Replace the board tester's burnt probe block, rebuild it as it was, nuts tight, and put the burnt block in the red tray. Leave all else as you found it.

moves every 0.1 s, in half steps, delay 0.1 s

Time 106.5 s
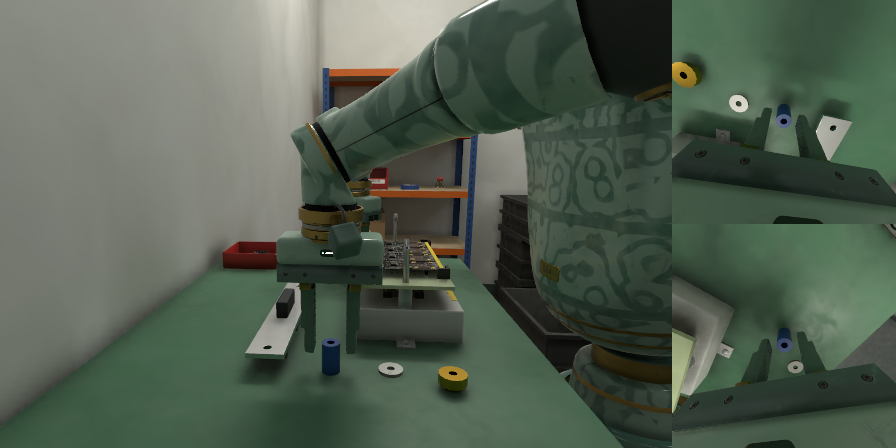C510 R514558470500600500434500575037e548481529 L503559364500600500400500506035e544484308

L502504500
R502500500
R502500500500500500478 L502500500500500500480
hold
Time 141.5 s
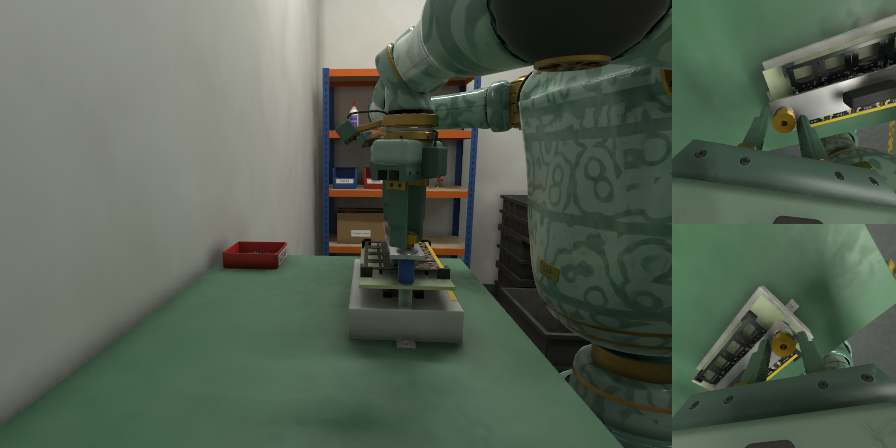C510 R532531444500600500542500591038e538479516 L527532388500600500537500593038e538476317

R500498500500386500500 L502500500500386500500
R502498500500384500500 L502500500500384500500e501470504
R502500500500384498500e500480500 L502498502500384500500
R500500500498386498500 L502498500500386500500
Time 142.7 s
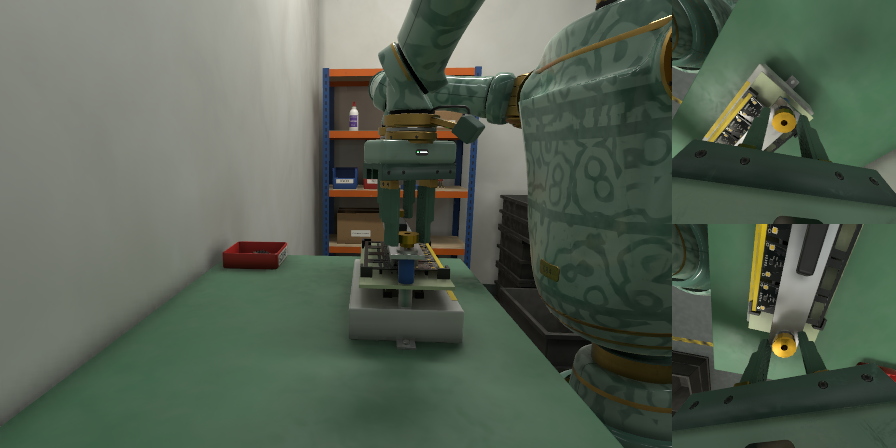C510 R531531444500600500418500442038e539463515 L527532388500600500421500439038e540453321

R502498500500386500500 L500498500500384500500
R500498500500386500500 L502498502500384500500
R500498500500384498500 L502500502500384500500
R500500500500388498500 L502500500500388500500
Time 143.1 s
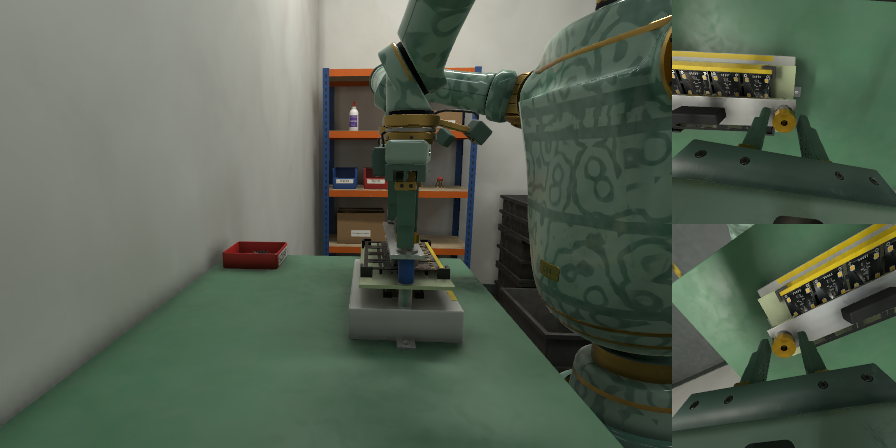C510 R532531444500600500492500400038e539458513 L527532388500600499497499400038e541444325

R500500500500404500500 L502498500500404500500
R502498500500426500462 L502498500500428500462
R502498500500458500500 L500498500500460500500
R502498500500486500500 L500498500500486500500
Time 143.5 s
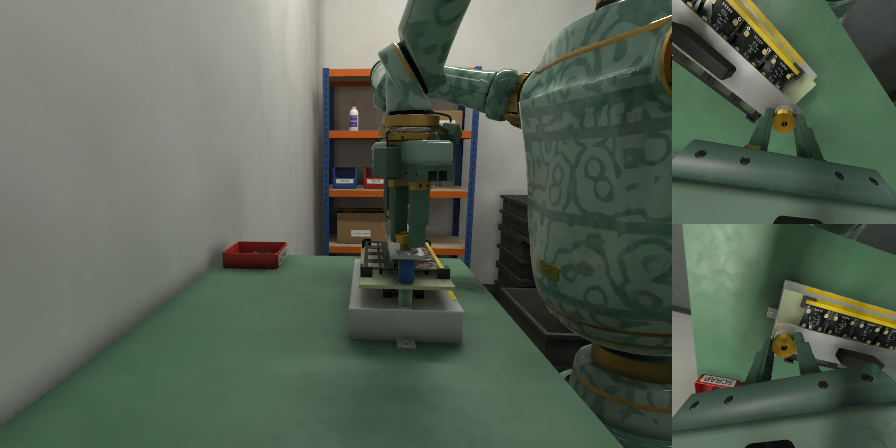C510 R531531444500600500545500411029e539456513 L527532388501600499549499413029e543439329

hold
hold
hold
R502498500500530500500 L500498500500530502500
R502500500500562500500 L500498500500562500500
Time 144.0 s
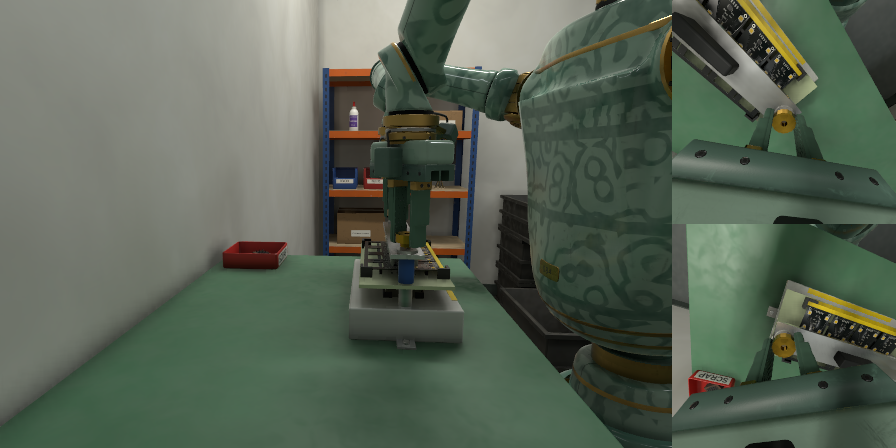C510 R531531444500600500539500408029e539456513 L527532388500600500543500410029e543439328

R502500500500588500500 L500498500500590500500
R502500500500606500500 L500498500502606500500
R502500500500614500500 L500498500500614500500
R502500500500616500500 L500498500500616500500
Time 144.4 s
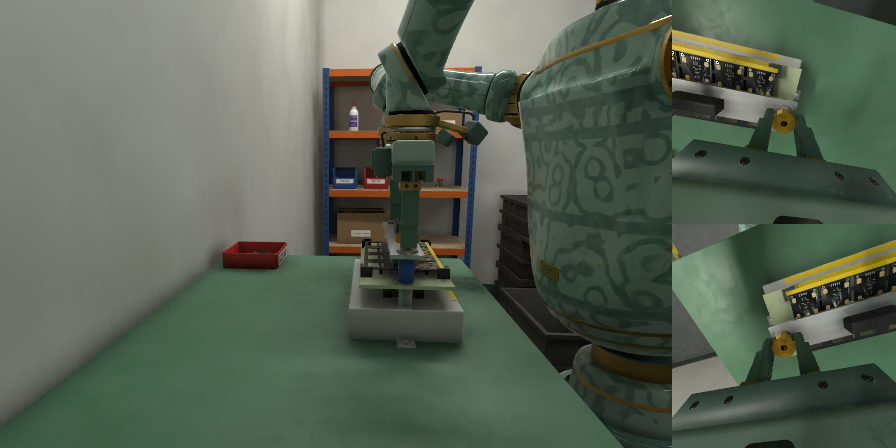C510 R531531444500600500465500406029e539460514 L527532388500600499470499405029e541447324

R502500500500616502500 L500498502502618500500
R502500500502616500500 L500498502502616500500
R502500500502616500500 L500498502500616500500
R502500500500616500500 L500498502500616500500
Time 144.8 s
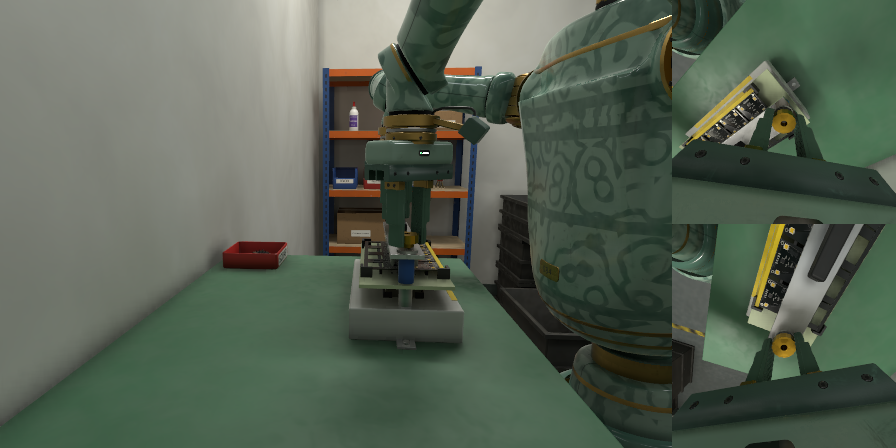C510 R531531444500600500406500467029e539465515 L527532388500600499407500462029e539456320

R502500500500614500500 L500498502502616500500
R502500500500614500500 L500498502502616500500
R502500500500616500500 L500498502500616500500
R502500500502616500500 L500498502500616500500
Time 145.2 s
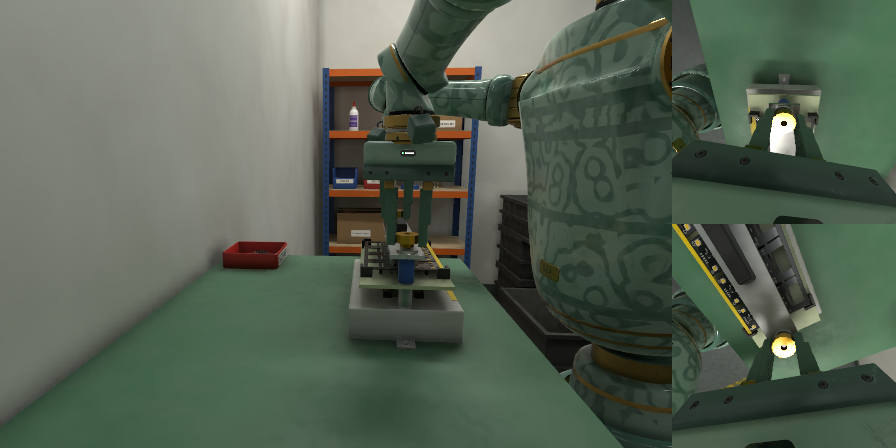C510 R531531444500600500414500551029e538470516 L527532388500600500412500547029e539464318

R502500500502616500500 L500498502500616500500
R502500500500616500500 L500498502500616500500
R502500500500616502500 L500498502500616500500
R502500500502616502500 L500498502500616500500
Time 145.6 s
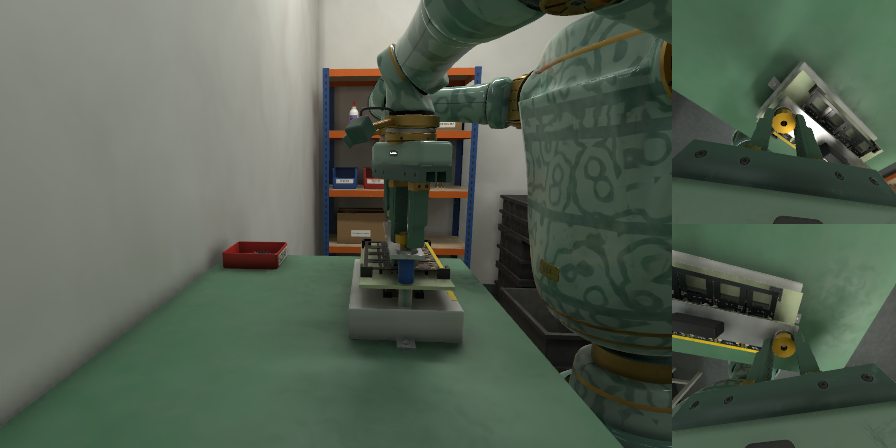C510 R531531444500600500483500599029e538476516 L527532388500600500479500598029e538472317

R502500500500616500500 L500498502500616500500
R502500500500616500500 L500498502500616500500
R502500500502616500500 L500498502500614500500
R502500500502616500500 L500498500500614500500
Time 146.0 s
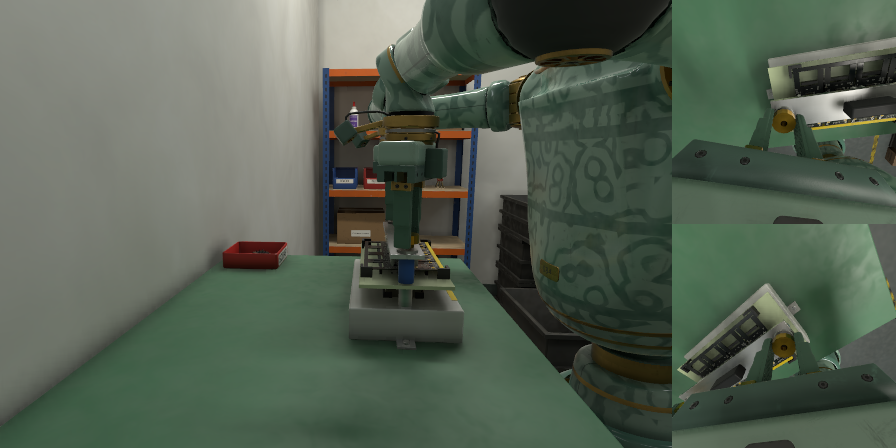C510 R531531444500600500565500576029e538483516 L527532388500600500561500579029e538479317

R502500500500616500500 L500498500500616500500
R504500499500612500500 L500498500500614500500
R504500499502596500500 L500498500500596502500
R504500499500574498510 L500498500500574502510
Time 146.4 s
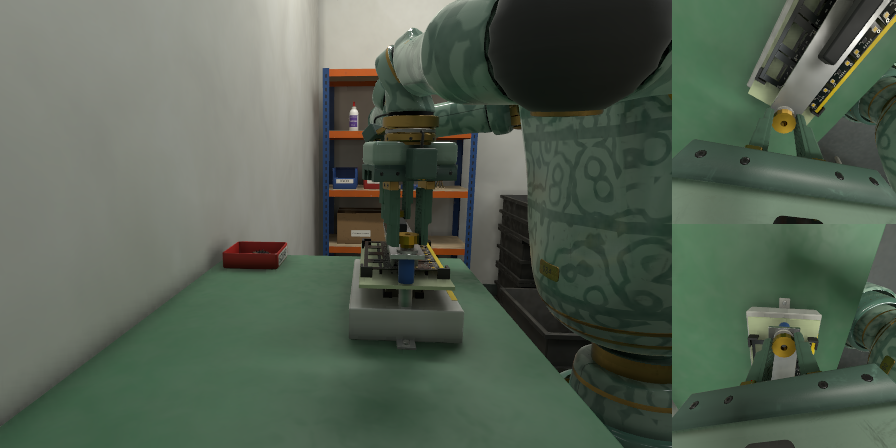C510 R531532444500600500600500505029e539489515 L527532388500600500600500510029e539486317

R504500499500542498500 L500498500500542500509
L500498500500514500500
hold
R500498500500494500500 L500498500500496502500
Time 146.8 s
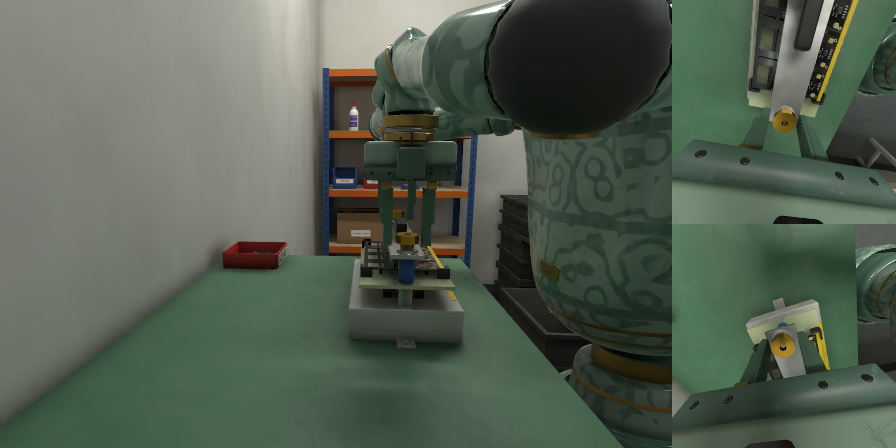C510 R532532444500600500599500486039e539491515 L527532388501600500600499491038e539488318

R500498500500470500500 L502498500500470500500e500498500
R500498500500442500500 L502498500500442500500
R500498500500414500500 L502500500500414500500
R502498500498394500500 L502500502500394500500
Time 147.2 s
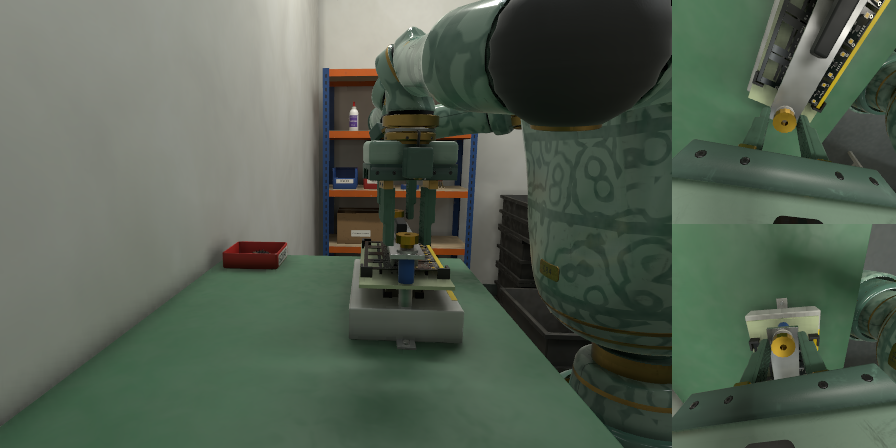C510 R531532444501600500596499526039e538487515 L527532388500600500595500531038e538485317

R502500500498386500500 L500498500500386500500
R500500500500384500500 L500498500500384500500
R500498500500384500500 L502498500500384500500
R500498500498386500500 L502498500500386500500
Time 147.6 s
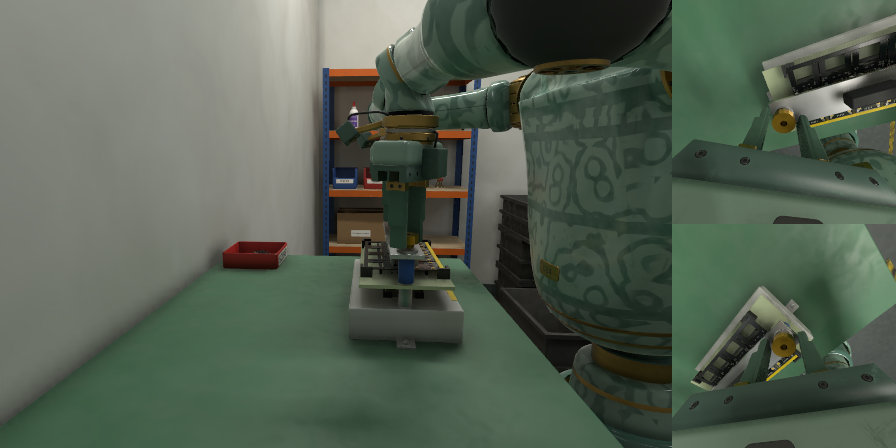C510 R532532444500600501542499591039e538480516 L527532388500600500538500593038e538476317

R500498502498386500500 L502498500502386500500
R502498502500384500500 L500498500500384500500
R502498500500384500500 L500500500500384500500
R500498500500384500500 L502500502500384500500
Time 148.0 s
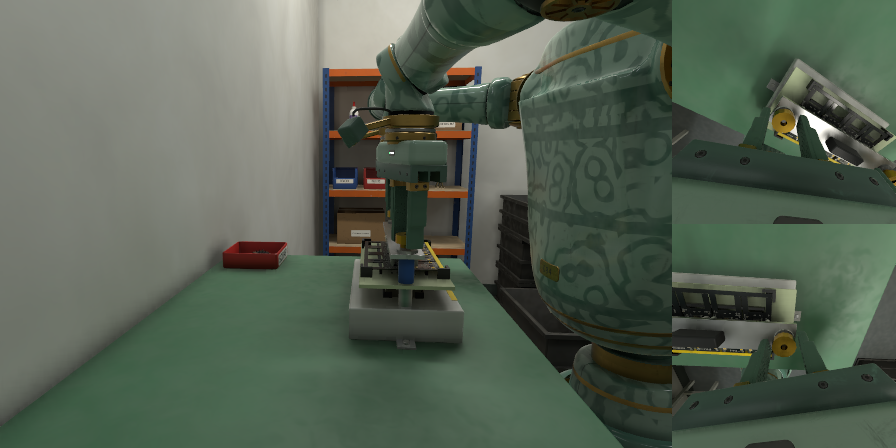C510 R532532444500600500458500591039e538473516 L527532388500600500453500588038e538469317

R500498500500384498500 L502498500500384500500
R502498500498386498500 L502498500500386500500
R500500500498386500500 L502498500500386500500
R500500502500384500500 L502498500500384500500
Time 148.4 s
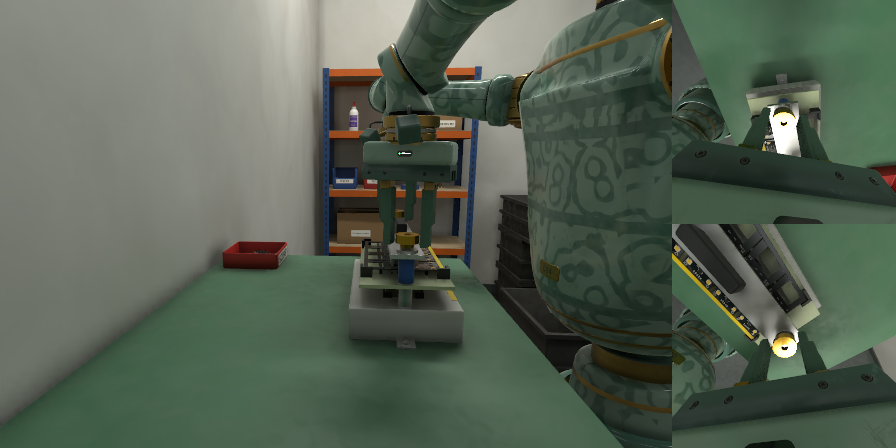C510 R531532444500600500403500526039e538468515 L527532388500600500402500521038e539461319

R502498500500384500500 L500498500500384500500
R502498500498384500500 L500500500500384500500
R502498500498384498500 L502500500500384500500
R500498500500384500500 L502498500500384500500
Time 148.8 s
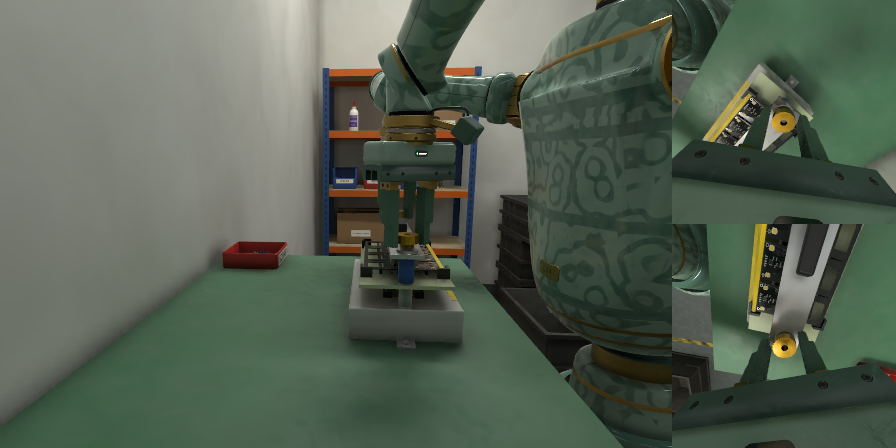C510 R532531444500600500425500434039e539463515 L527532388500600500428500430038e540453321

R500498500500384500500 L502498500500386500500
R502500500500384500500 L502500500500386500500
R500500500500384500500 L502500502500384500500
R500498500500388500500 L502498502500388500500e508468517
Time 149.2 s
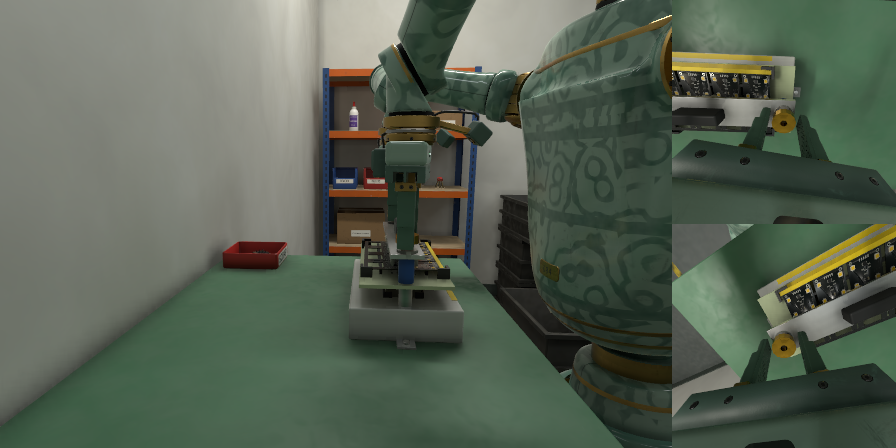C510 R531532444500600500492500400039e539458513 L527532388500600499496499400038e541444325

R502498500500404500500 L500498500500404500500
R502498500500426500461 L500498500500426500462
R500498502500458498500 L500498500500458502500
hold
